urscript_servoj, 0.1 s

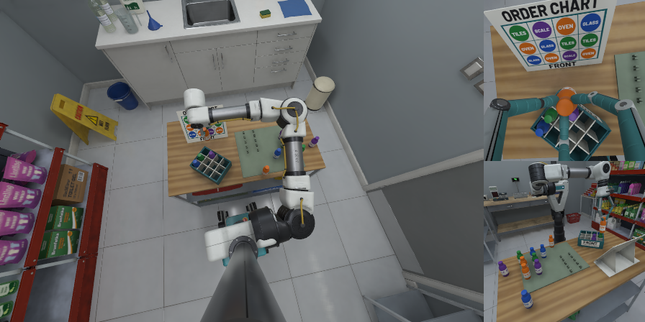R joints 110 18 -94 102 95 -83 -146, 595 68 1080, 21 6 -98, -62 -76 -18, 20, tips 0 -15 198, 15 9 199, -15 8 199. Torso joints 355. Base. Camera 64 -19 1854, 36 -9 -93, -24 -97 0
servoj([1.9134, 0.3080, -1.6413, 1.7727, 1.6504, -1.4531, -2.5537])
rq_move(225)
set_thumb([0.000, -0.015, 0.198])
set_index([0.015, 0.009, 0.199])
set_middle([-0.015, 0.008, 0.199])
set_torso([0.355])
set_base([0.000, 0.000, 0.0000])

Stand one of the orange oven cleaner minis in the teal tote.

servoj([1.8771, 0.2524, -1.6577, 1.8328, 1.6024, -1.4193, -2.4698])
rq_move(247)
set_thumb([0.000, -0.004, 0.194])
set_index([-0.002, -0.001, 0.192])
set_middle([0.002, -0.001, 0.192])
set_base([0.000, 0.000, 0.0001])
